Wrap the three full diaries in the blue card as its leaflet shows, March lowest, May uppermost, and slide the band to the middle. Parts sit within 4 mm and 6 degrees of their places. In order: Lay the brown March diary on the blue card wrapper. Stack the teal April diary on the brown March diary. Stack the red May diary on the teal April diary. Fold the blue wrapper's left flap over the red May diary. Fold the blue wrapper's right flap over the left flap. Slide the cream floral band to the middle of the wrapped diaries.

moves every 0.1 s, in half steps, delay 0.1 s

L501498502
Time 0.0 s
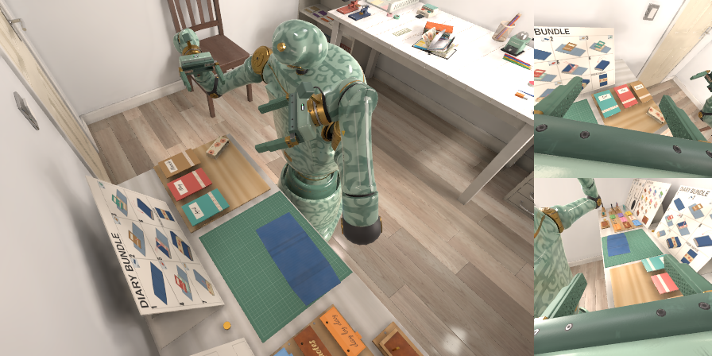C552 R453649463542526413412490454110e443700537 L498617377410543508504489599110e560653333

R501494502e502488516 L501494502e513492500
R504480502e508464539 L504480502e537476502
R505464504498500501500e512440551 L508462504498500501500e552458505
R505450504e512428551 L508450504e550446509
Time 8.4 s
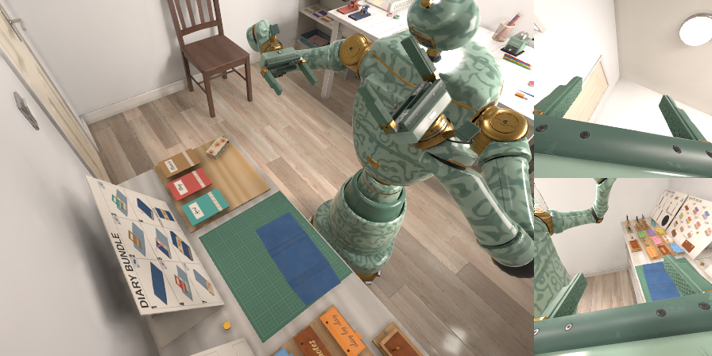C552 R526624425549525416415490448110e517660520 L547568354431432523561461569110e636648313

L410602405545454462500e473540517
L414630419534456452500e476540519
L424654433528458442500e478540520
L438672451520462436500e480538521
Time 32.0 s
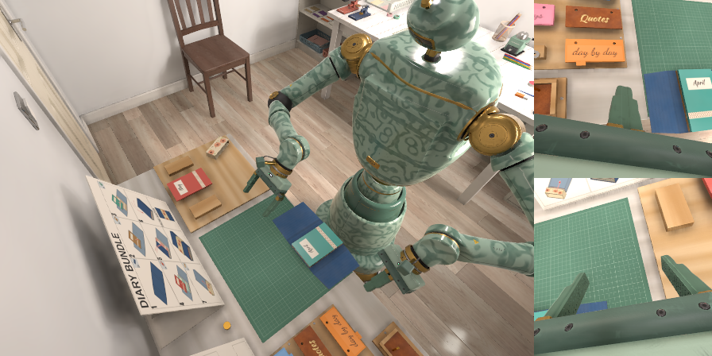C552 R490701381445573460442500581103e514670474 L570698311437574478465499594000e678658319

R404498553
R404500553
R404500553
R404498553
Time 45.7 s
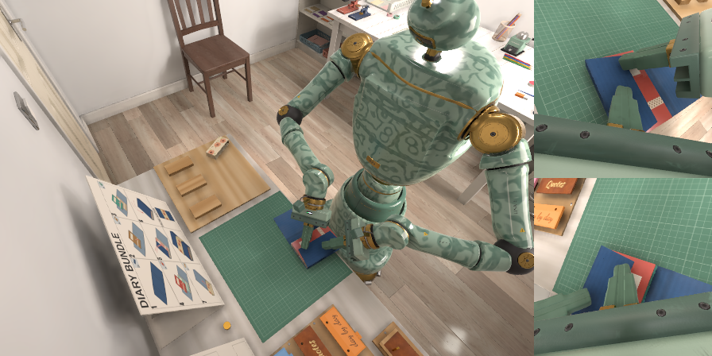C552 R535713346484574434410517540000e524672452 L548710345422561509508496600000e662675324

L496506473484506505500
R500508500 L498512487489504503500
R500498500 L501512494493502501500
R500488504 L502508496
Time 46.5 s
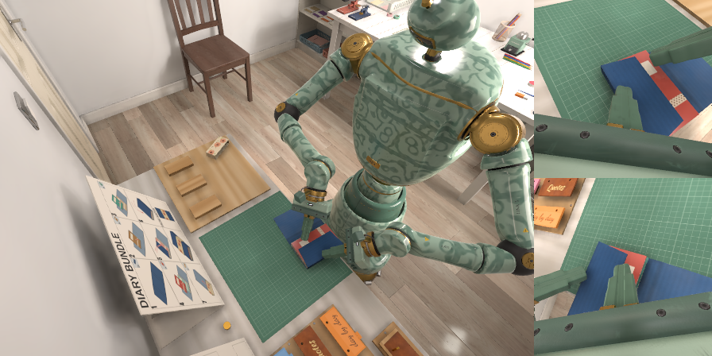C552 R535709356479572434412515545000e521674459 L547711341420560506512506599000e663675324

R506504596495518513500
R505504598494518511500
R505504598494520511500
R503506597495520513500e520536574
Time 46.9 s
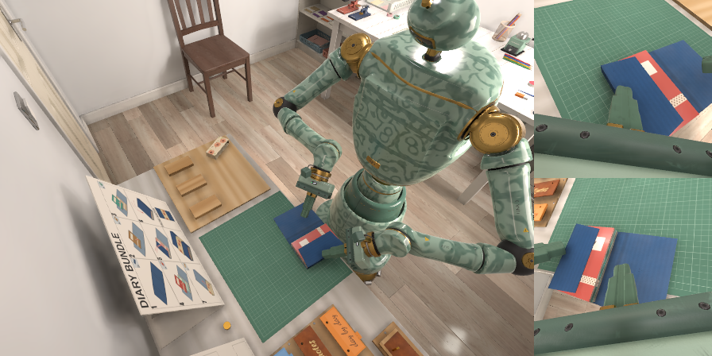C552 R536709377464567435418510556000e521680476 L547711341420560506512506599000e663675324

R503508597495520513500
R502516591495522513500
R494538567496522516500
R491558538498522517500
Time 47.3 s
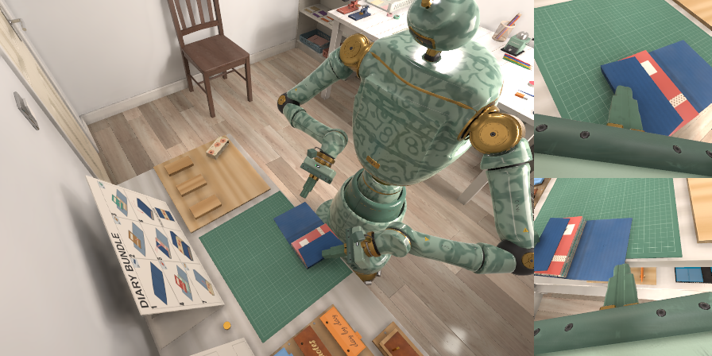C552 R535713396447559439426504567000e527687490 L547711341420560506512506599000e663675324

R492566511499522515500
R497560489498518512500
R510536464499510506500
R521512448
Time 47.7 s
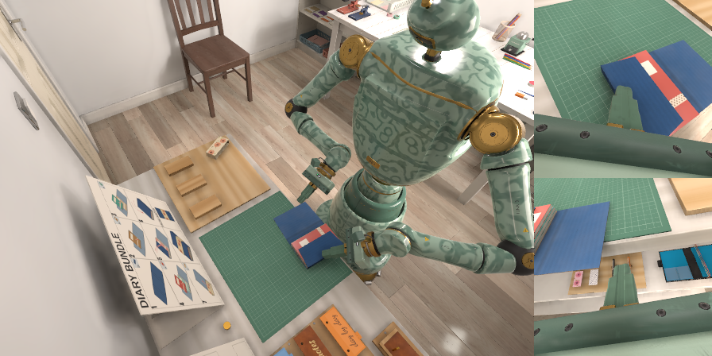C552 R535725393435553446435499576000e535694486 L547711341420560506512506599000e663675324

R525500448
R521498457500500500500
R513498475
hold
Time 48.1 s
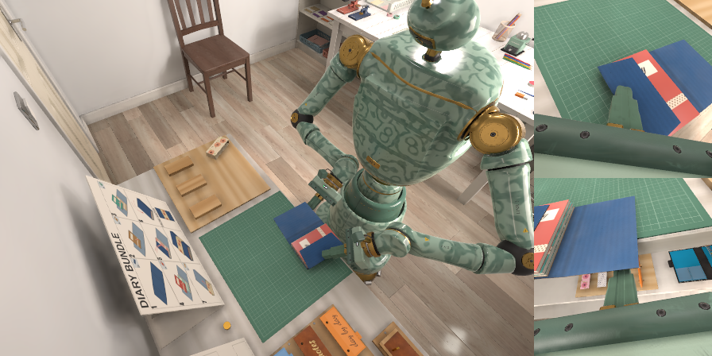C552 R539725384435553446436499577000e539696477 L547712341420560506512506599000e663675324

hold
hold
hold
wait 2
R498502499
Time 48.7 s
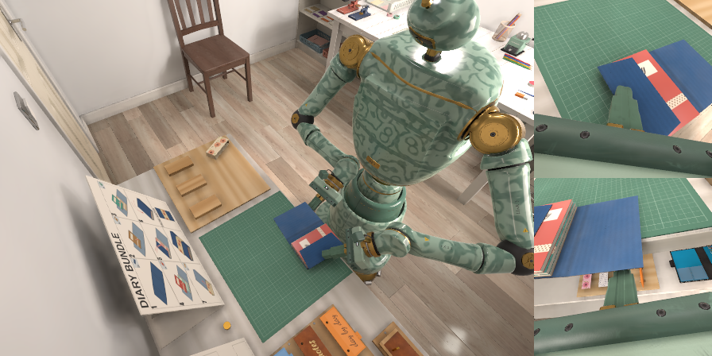C552 R539725384435553446435499576000e539696477 L547712341420560506512506599000e663675324

hold
R500500500
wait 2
R500476500 L502508501
R501452498e496498491 L502510501
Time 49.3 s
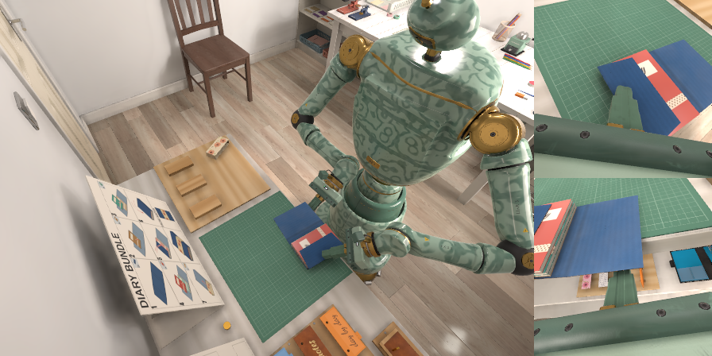C552 R539725384435553446435499576000e539696477 L547712341420560506512506599000e663675324

R505440496e498498487
R505438491
R508440484501498498500
R513444475499496497500
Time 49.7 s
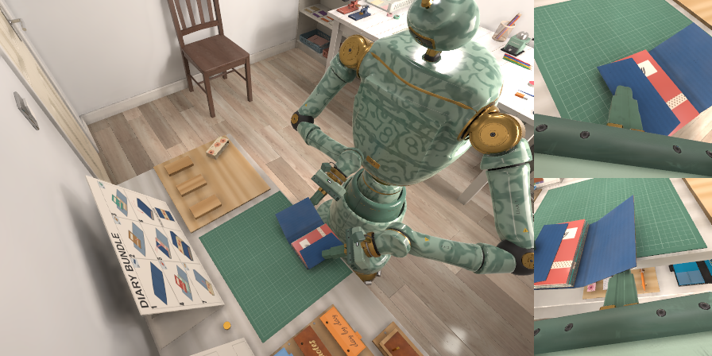C552 R540711383435554446435499576000e540696473 L547712341420559506512506599000e663675324

R517450464498492495500
R520458454500488491500
R521466448501486489500
R518472444502482488500
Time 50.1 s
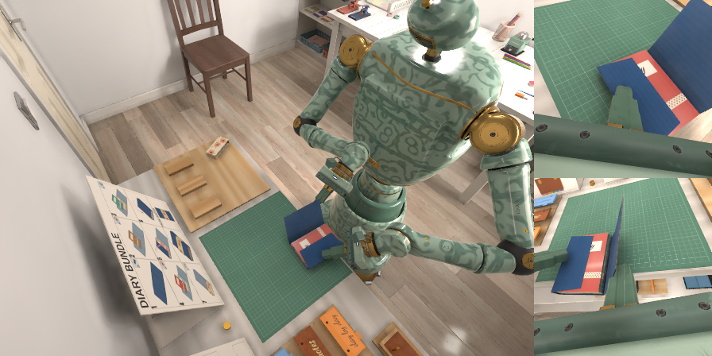C552 R544701374442557441430502571000e541694463 L547712341420559506512506599000e663675324

R508484446504478484500
R497498449504474480500
R492506451507472479500
R488510453508472480500
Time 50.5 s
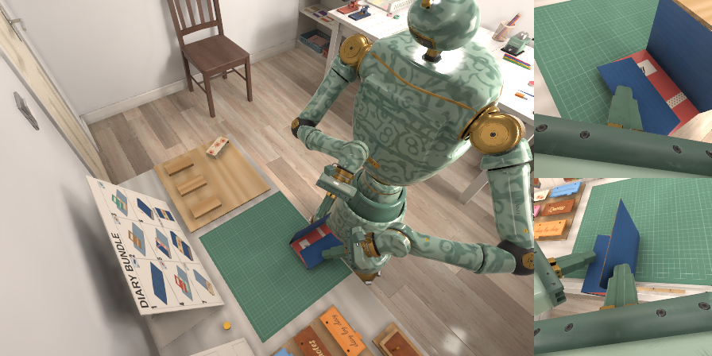C552 R546699362461565435419510558000e535687457 L547712341420559506512506599000e663675324

R488514458507476483500
R489516465505480487500
R495520475
R501522485
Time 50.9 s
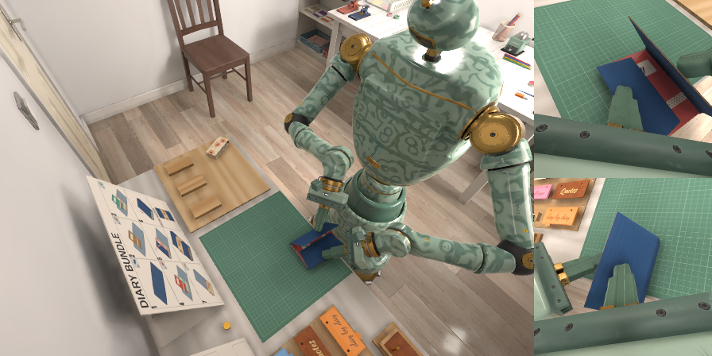C552 R544702354479572434412516545000e531682454 L547712341420559506512506599000e663675324

R505522491
R503520495
R500516496
R501510498
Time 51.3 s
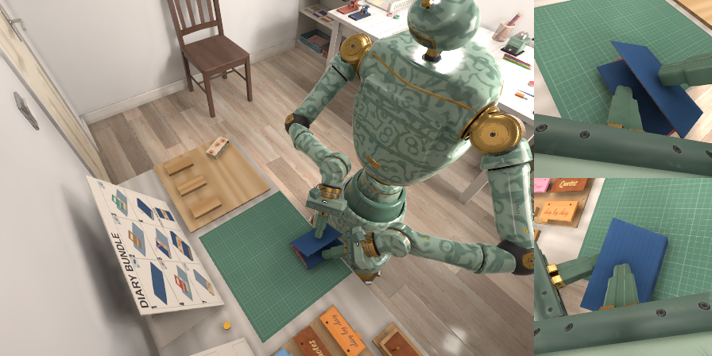C552 R545707352480572434412517545000e532683454 L547712341420559506512506599000e663675324

R501506498 L502502501
L503494499
R500504500 L505488491
R500504500 L510482485
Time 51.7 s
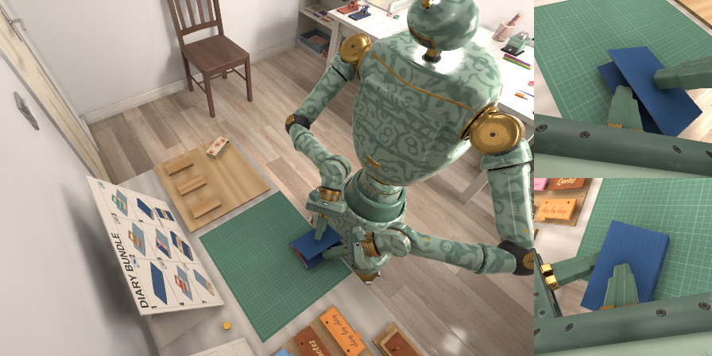C552 R545708351480572434412517545000e532684454 L548711341420560506512506599000e663674323

R503508499 L513478480e515484492
R503510499 L514478478502500501500
R503512499 L508484484508496497500
R500510500 L501490489514494496500
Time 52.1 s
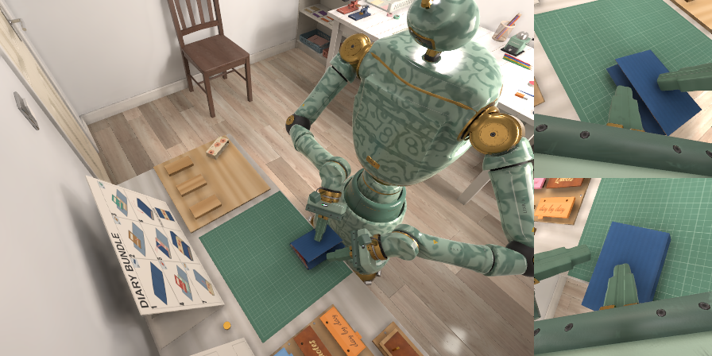C552 R545710351480572434412517545000e533684454 L550707336420560506511504599000e666670321

R499512502 L497494492519494494500
R499512502 L496492491521492495500
R499508502 L497492494518492496500
L498494495514496496500
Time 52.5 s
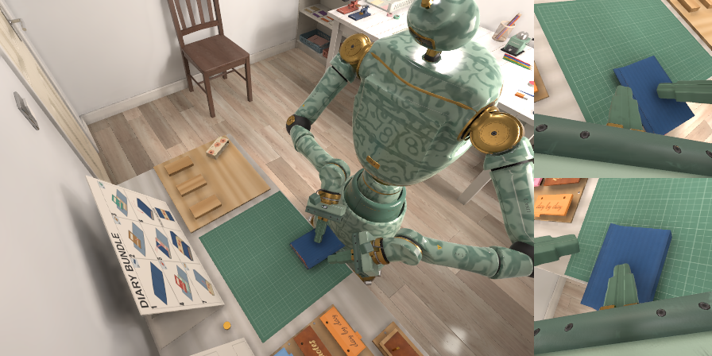C552 R545712351480572434412517545000e533684455 L550705334422562511506490599000e665668320

L499498497508498497500
R499508502503500499500
hold
hold
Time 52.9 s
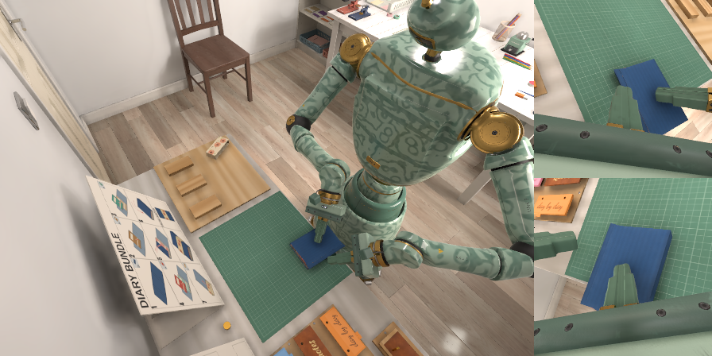C552 R545712351480572434412517545000e533684455 L549705334423563513504485599000e664668319

R497506505 L503520504
R496506507 L503542506500498500500
R496506507 L503548508
L500542509
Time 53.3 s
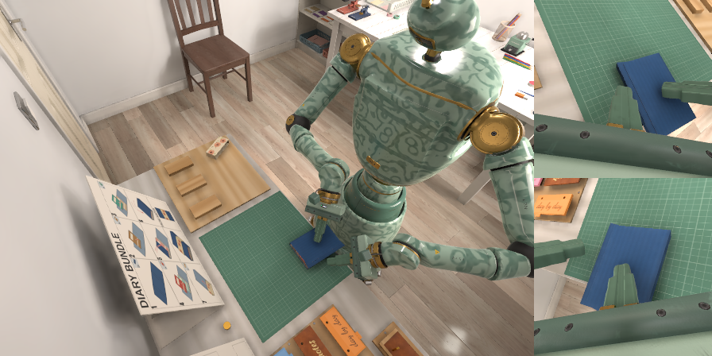C552 R545712352480572434412517544000e532684455 L550712335423563512503485599000e665671321

L497526510
L494512511
L492504511
L493498510
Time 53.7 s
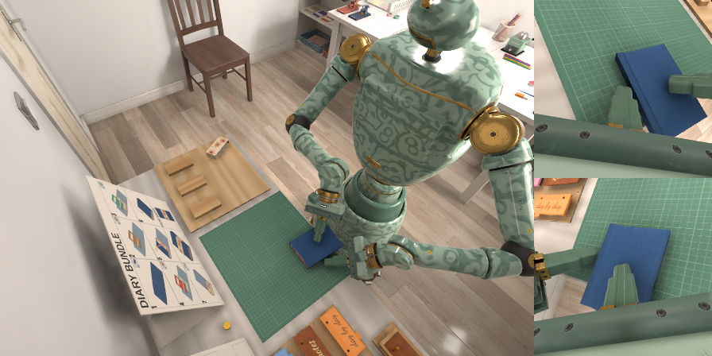C552 R545712352480572434412517545000e532684455 L549716337423563512503485599000e663673323

L496486500502500496500
R500506500 L496472491508502493500
L489472490514502487500
L485476494519504481500
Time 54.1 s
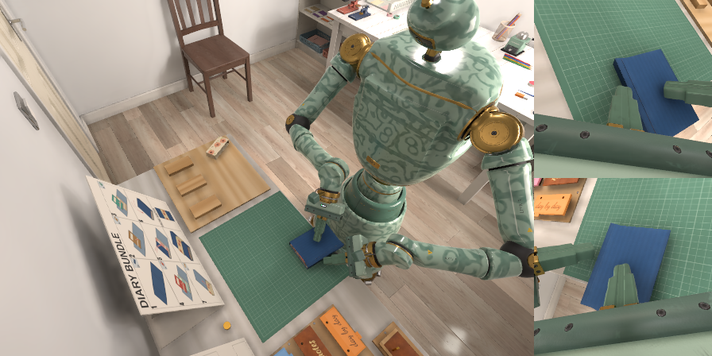C552 R544711352480572434412517545000e532684455 L547712336427566516503479598000e660670320

L480476499522504480500
L478478504522504480500
L467488515521504477500
L457498525519502476500
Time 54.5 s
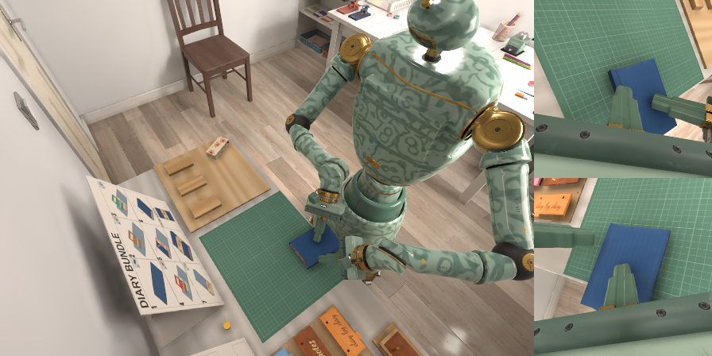C552 R545711352480572434412517545000e532684455 L542708337439573530501463593000e648667318

L458506528515502476500
L465510524510502481500
L479516514506500489500
L493522505
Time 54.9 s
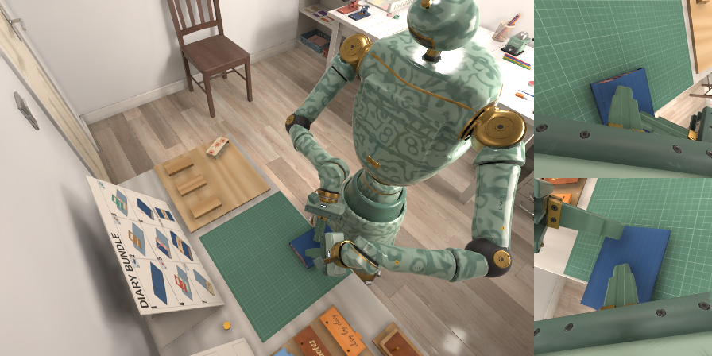C552 R545711352480572434412517545000e532684455 L534710342450578537497455589000e635667320

L500516500
hold
hold
R503492504503504499500
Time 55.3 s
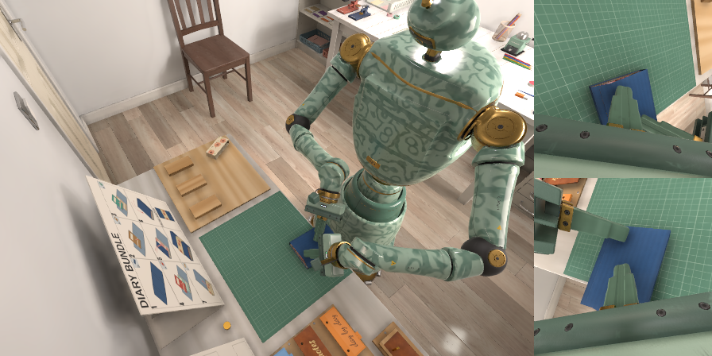C552 R545711352480572434412517545000e532684455 L534712342450578537497455589000e635668321

R507482504504510500500
R515482506505518503500
R520492508509524505540
R521498511511528506540
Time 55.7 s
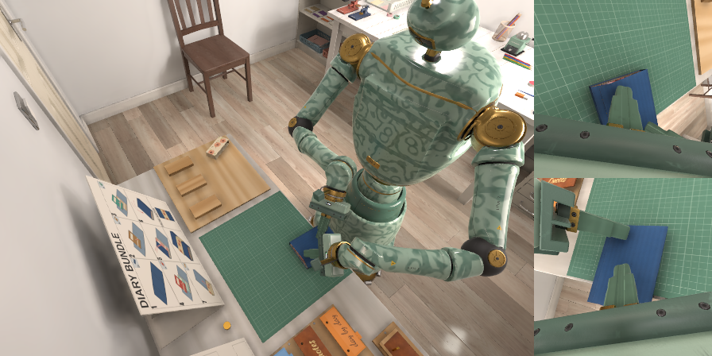C552 R547709353471574440418513556000e537686451 L534712342450578538497455589000e635668320

R521500511508528506540
R521498511508528506540
R523498512509528505540 L500504500
R524498510509528505540
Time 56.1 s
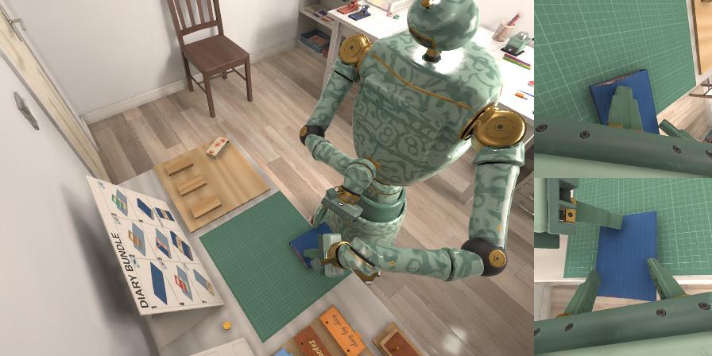C552 R552708356456576452431506572080e549689445 L534712342450578537497455589000e635668320

R521500511508526506530
R518504509508522506500
R514510507507518504500
R507518504
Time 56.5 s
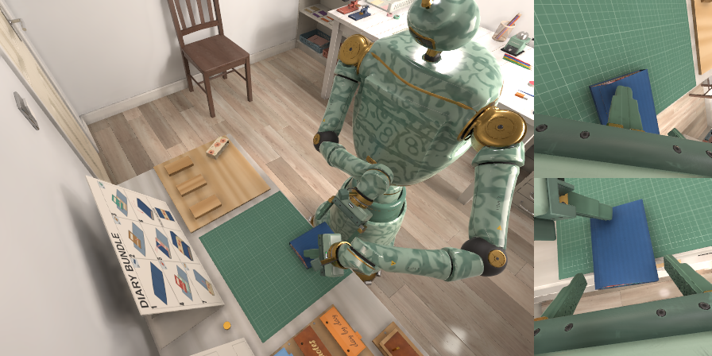C552 R556709358446577465445499583110e560691440 L534712342450578537497455589000e635668320

R502524501
R497526501
R498524499
R498514499
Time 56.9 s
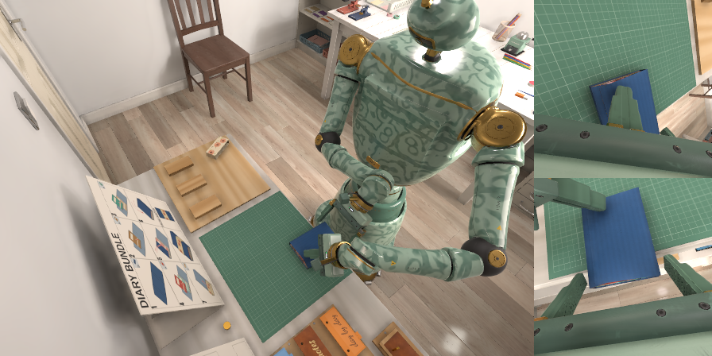C552 R556715358446577466445499584110e559692441 L534712342450578537496455589000e635668320

hold
R500500500
R500500500500500500480
hold
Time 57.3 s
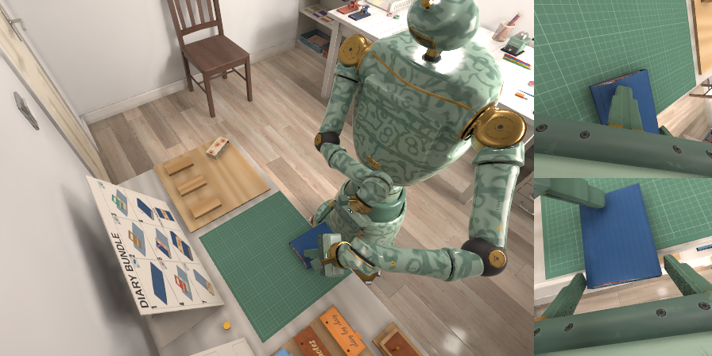C552 R556715358446577466445499584103e559691441 L534712342450578537497455589000e635668320

hold
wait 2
R502500501500500500495
R502500501500500500515
hold
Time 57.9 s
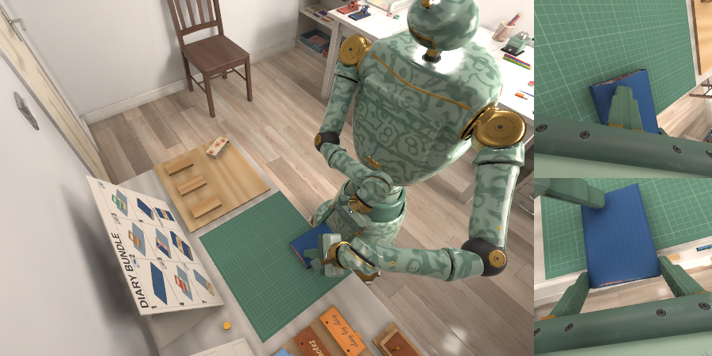C552 R556715358445576466446499584096e559692441 L534712342450578537497455589000e635668320

hold
hold
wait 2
R500478500
R496454503
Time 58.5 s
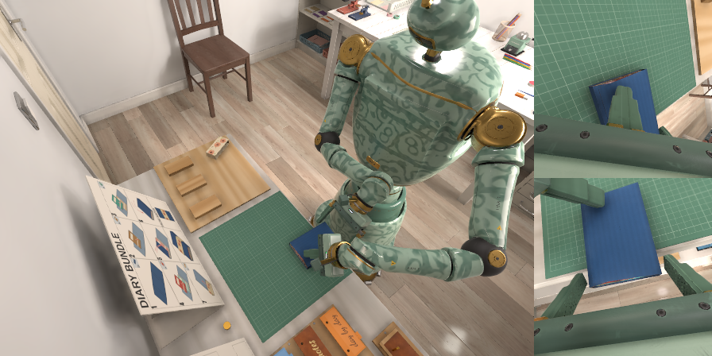C552 R556715358445577466446499584110e560692441 L534712342450578537497455589000e635668320

R485446519
R472450540500502500500
R453460559500508500500
R434472569500514500500
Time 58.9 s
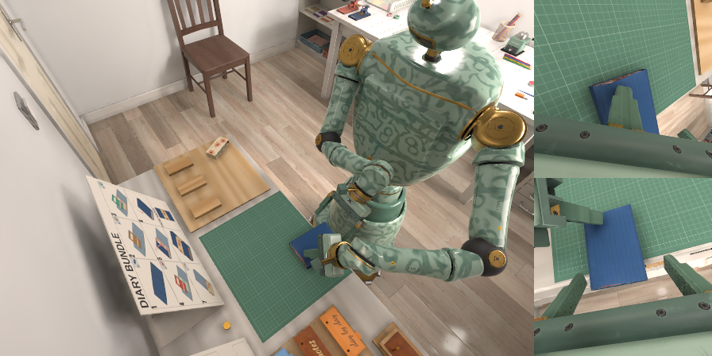C552 R551703364446577466446499584110e560694445 L534712342450578537497455589000e635668320

R425486574502520501500
R420494575502524501500
R418500574501526503500
R418500574501526503500
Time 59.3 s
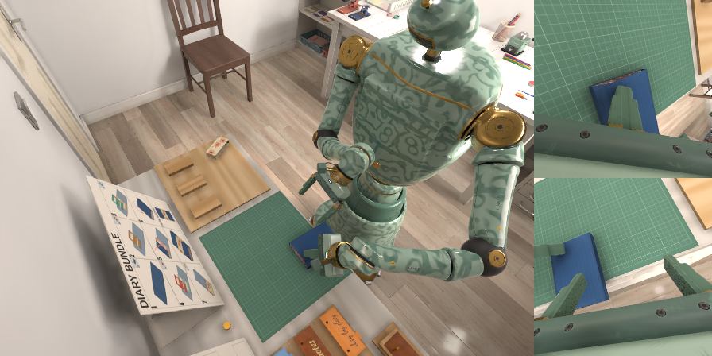C552 R535700380441577474459500591110e558699454 L534711342450578537497455589000e635668320

R420500575500526500500
R420500575500526500500e477506540
R420500575502526501500
R420498575500526500500
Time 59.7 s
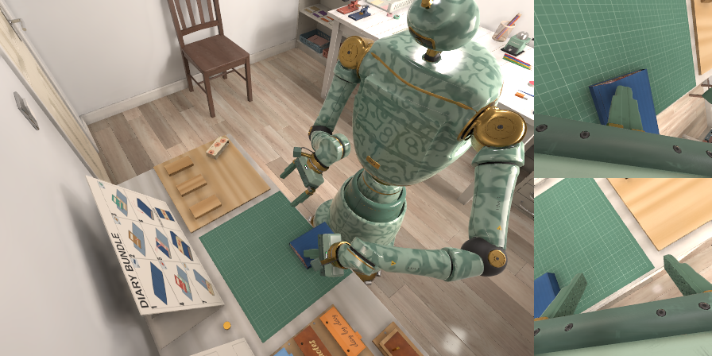C552 R517700396437577486478500597110e554700463 L534711342450578537497455589000e635668320

R420498575500526500500
R421498573502526501500
R422500574502524501500
R422500574499524502500
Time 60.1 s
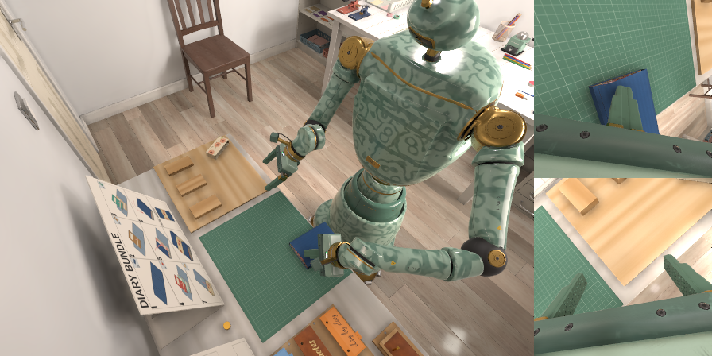C552 R499700412436577498497499600110e548700470 L534712342450578537497455589000e635668321

R422498574499526502500
R422498574500526500500e462486534
R423498573500524500500
R422496574500524500500
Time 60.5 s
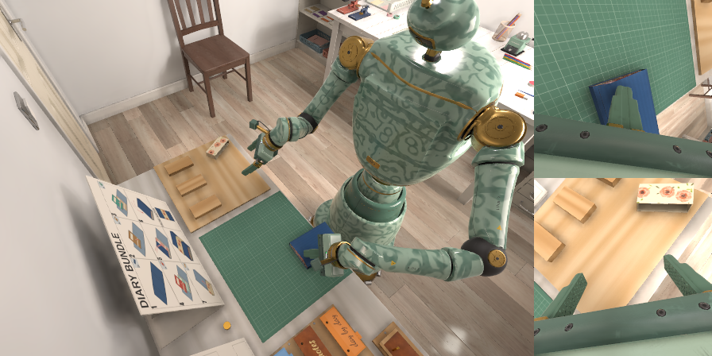C552 R482700428437577510516500599110e540697478 L534712342450578537497455589000e635668320

R424498575500524500500
R425498574499524502500
R427502570499524502500
R432508564500522500500
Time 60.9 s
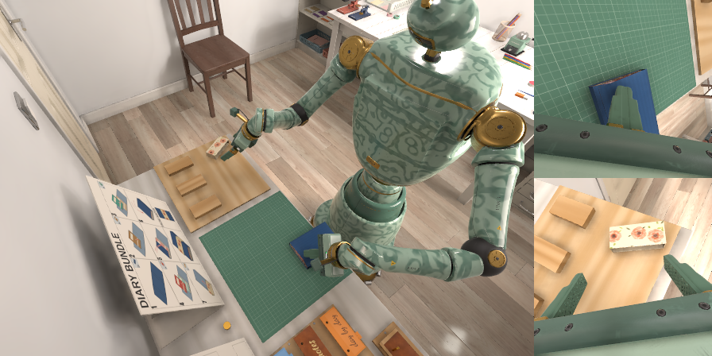C552 R464700445440577522534500594110e532692485 L534711342450578537496455589000e635668320

R454518544500514500500
R476526524499508502500
R491518509
hold
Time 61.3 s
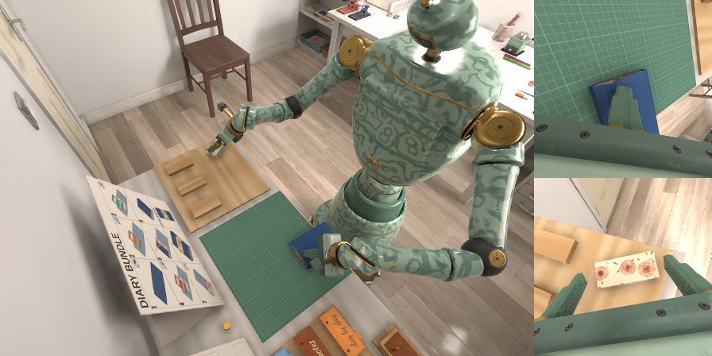C552 R455704453442577528544500590110e530690489 L534712342450578537496455589000e635668320

hold
hold
hold
hold
R496512503503500499500
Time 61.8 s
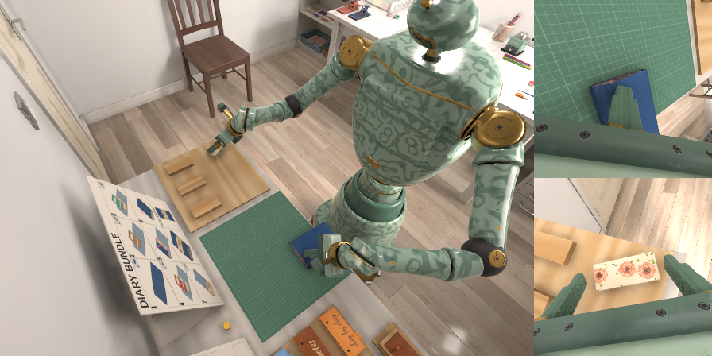C552 R455705453442577527543501590110e530690489 L534712342450578537497455589000e635668320

R493522505
R494524503
R497524501
R500524500
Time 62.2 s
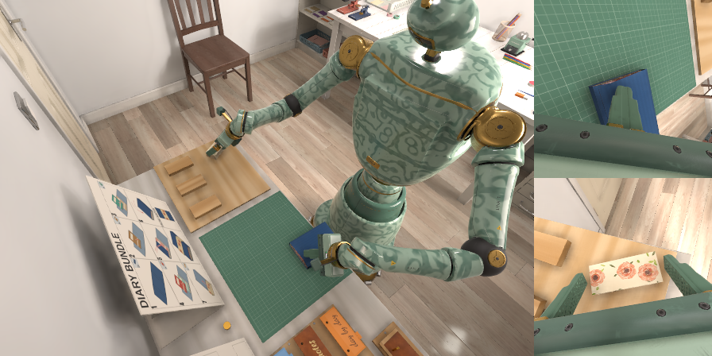C552 R454710454442576528543499590110e529689491 L534712342450578537497455589000e635668320

R499522502
R500512500
R501504498500498500500
hold
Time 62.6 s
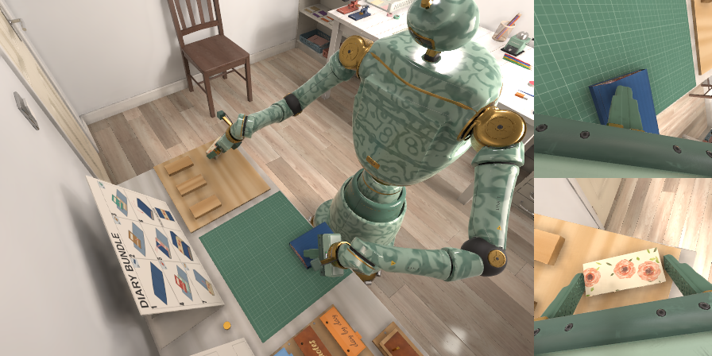C552 R454713454442576528543499590110e530690492 L534712342450578537497455589000e635668320

hold
R500498500500500500483
hold
hold
